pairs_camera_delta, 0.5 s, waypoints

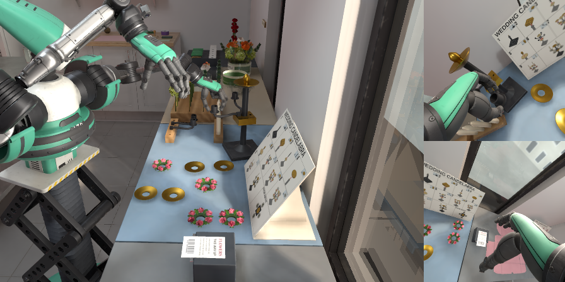R -120 -133 843, -1 89 46, 94 17 -29, 96, tips 15 -12 123, 21 106 124, 4 106 125, -13 107 122, -28 104 102. L 12 -138 1379, 12 86 50, -99 10 7, 38, tips 15 -20 124, 24 -73 125, 6 -73 125, -10 -40 66, -21 -39 59. Base. Camera 743, 1 -89 -46

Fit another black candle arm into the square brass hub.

R: position x=+0 y=+0 z=+0 | L: position x=-1 y=-119 z=-63 grip=-1 thumb thumb_x=+0 thumb_y=+0 thumb_z=+0 index index_x=+0 index_y=+0 index_z=+0 middle middle_x=+0 middle_y=+0 middle_z=+0 ring ring_x=+0 ring_y=+0 ring_z=+0 little little_x=+0 little_y=+0 little_z=+0 | base forward=-1 left=+1 turn_left=-0.1
